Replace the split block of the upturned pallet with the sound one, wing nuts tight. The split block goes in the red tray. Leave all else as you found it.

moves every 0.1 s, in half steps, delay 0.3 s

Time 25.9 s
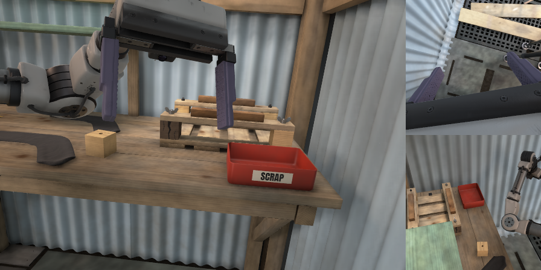C517 R495517313509587452408489462110e434523384

hold
B501499501
B503495503
B506490506
B509485509
B511480512
B514476515
B517472517
B520468520
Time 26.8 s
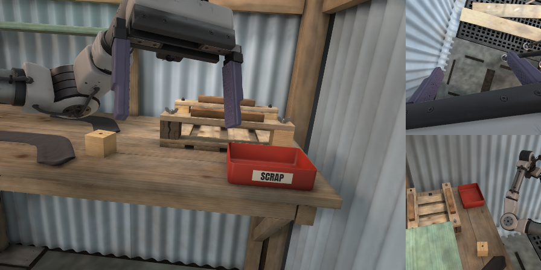C517 R499517316510587452409489460110e438523385

B522464522
B524461524
B526458525
B527456527
B528455528
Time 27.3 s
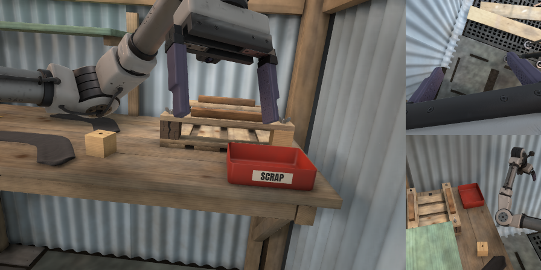C517 R514517324513587453412489454110e449523390

B528454529
B529454529
B529454529
B528455528
B527455528
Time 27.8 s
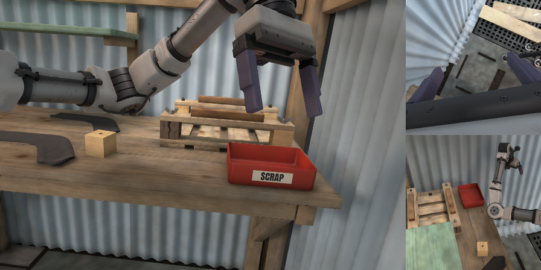C517 R535517338518587455417489446110e464523397

B526457527
B525459525
B523462523
B521465521
B519469519
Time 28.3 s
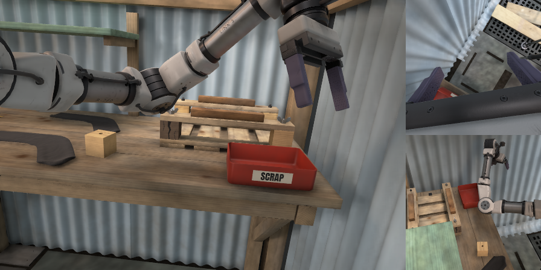C517 R554517354522587457423489438110e477523406

B517473517
B514478514
B511482511
B507487508
B505492505
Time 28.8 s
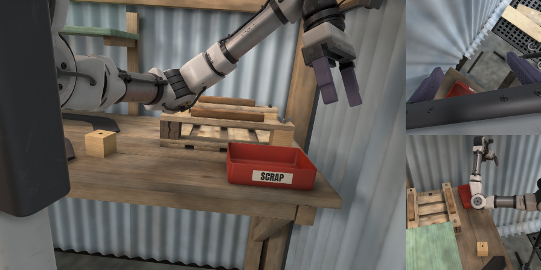C517 R567517367525587458427489433110e486523413

hold
hold
hold
hold
hold
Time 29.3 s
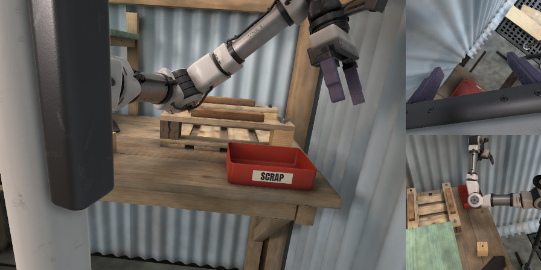C517 R570517371526587459428489431110e488523415

R499500504500500500460
R500502519503496503460e488484508
R498506540504490507460e469460521
R496510571507480510460e448436529
R495514594511474513460e438422530
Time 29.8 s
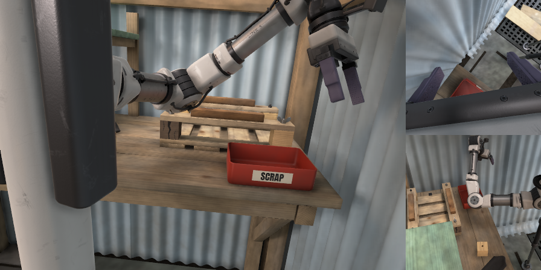C517 R570517371526587459428489431110e487523415

R493514609514470517500e449426523
R493518614514470518500e458428514
R494516618514470517500e473440507
R492516618514470517500e486456502
R491516616514470518500e499470498
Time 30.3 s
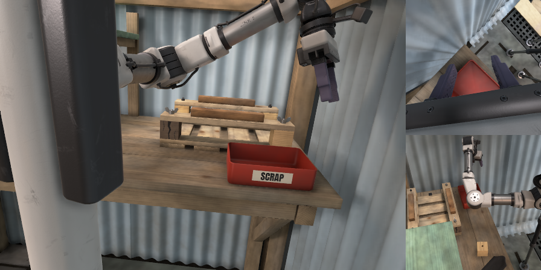C517 R569520392522593471445488418050e475506421

R491516616514470518500e505474496
R493516616516470518500e510460493
R493518614516470516500e510452491
R494516611516470516500e521460487
R493514603513472515500e529476486
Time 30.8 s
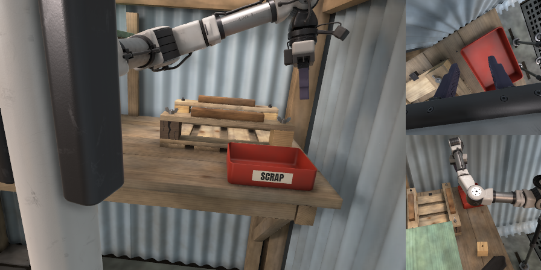C517 R566524421513598486470491405050e474496420

R495510582511478513500
R497508556507484510500
R500504527
R501502508503498501500
hold
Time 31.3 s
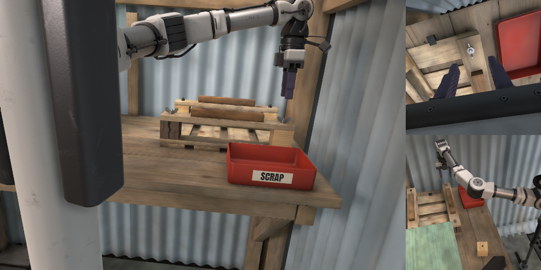C517 R563527446501600498493498400050e481490417

R500500500
hold
R503510495
R503526489499502498500
R505548484499504498500
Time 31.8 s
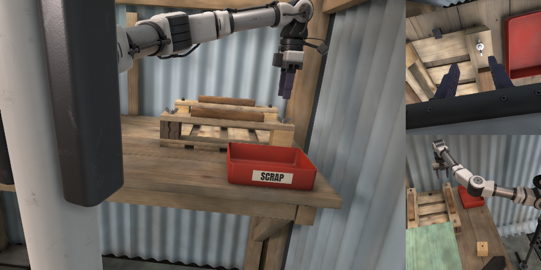C517 R563528449500600500495500400050e481490417

R507564481497504499500
R505570482498504501500e490534507
R503564489e489526506
R486544490
R464520478
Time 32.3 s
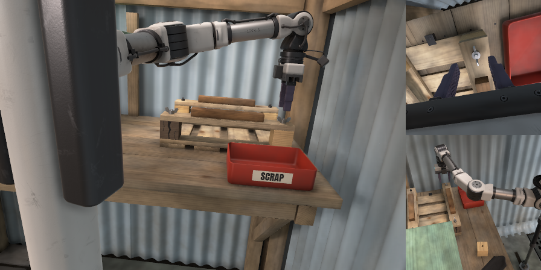C517 R565540445501600499492499400050e479497419

R455504466
R467496456
R493498454
R521498455
R543500465
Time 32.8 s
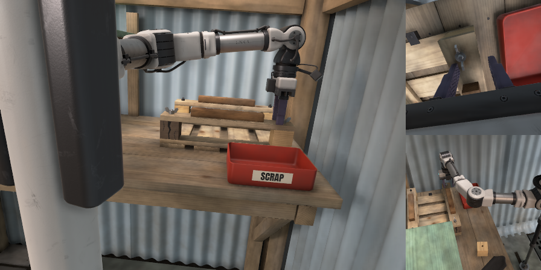C517 R558545438501600499492499400051e470500422

R560500483e553494483
R557500507
R545500528
R519500544
R493500549
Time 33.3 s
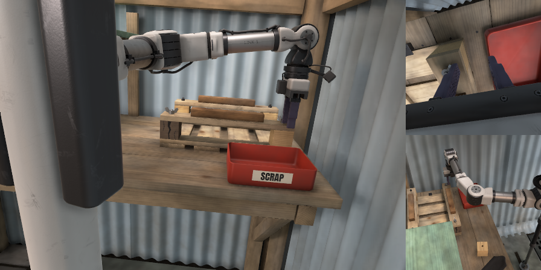C517 R568545432500600499492499400050e479499419

R467500542
R447500525e445498518
R441500505
R446498482
R469500462
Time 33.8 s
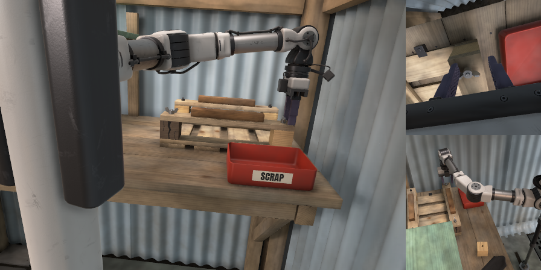C517 R565545442501600499492499400050e478500420

R495500451500500500500
R521500455
R544500467e541494489
R557500488e558492483
R557500509e559494481
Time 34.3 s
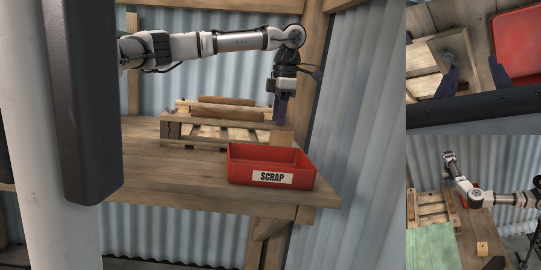C517 R559545434501600499492499400050e470500422

R543500528e549498484
R519500544e530498490
R492500547
R465500541
R447500524
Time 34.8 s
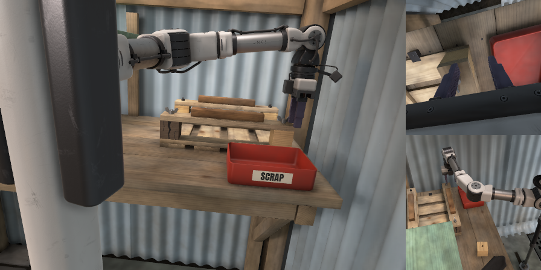C517 R570545437500600499492499400050e483499418

R438500503
R448500481e442500517
R467498462e457494510
R497498453
R524500457
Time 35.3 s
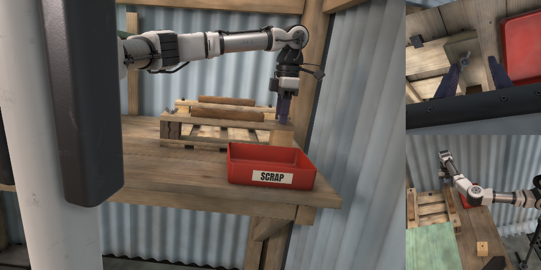C517 R559545440501600499492499400050e471500421

R546500468
R559500487
R557500509
R543500530
R516502543
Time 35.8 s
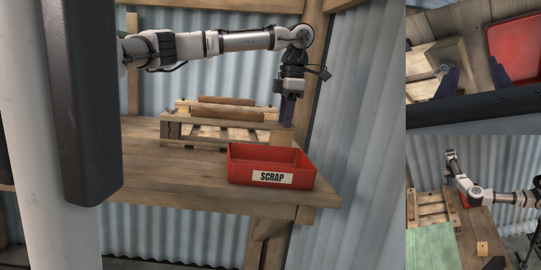C517 R565545432500600499492499400050e476499420

R488500548
R465500541e468494510
R445500526
R442498502
R449500479
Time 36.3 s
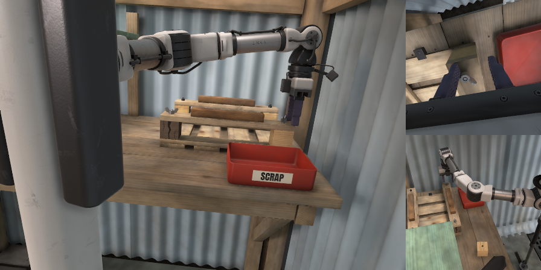C517 R567545441501600499492499400050e480499419

R473500461
R495500451
R521498455e513494496
R546500468
R558500490
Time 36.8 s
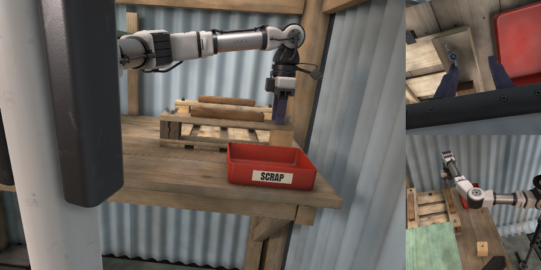C517 R558545436501600499492499400050e469500422

R558502511
R541500531
R517500545
R488500548
R462500539e464498512
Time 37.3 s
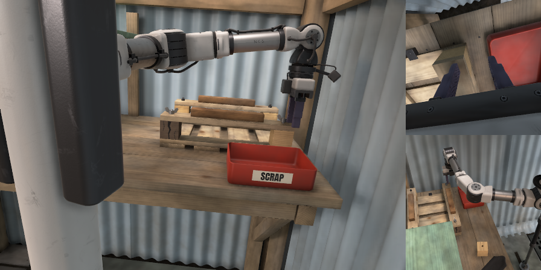C517 R570545434500600499492499400050e482499418

R447500519e445496518
R442498498
R467500496
R511500515
R536502526
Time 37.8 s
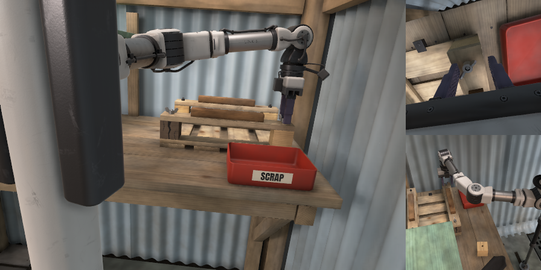C517 R562545441501600499492499400050e474499421

R526502517
hold
R500498500
R500500500500500500460
R500500500500500500460
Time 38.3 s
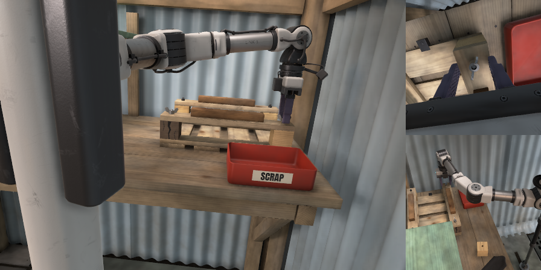C517 R565545444501600499492499400050e478499419

R500500500500500500460
hold
R500500500500500500460
hold
hold
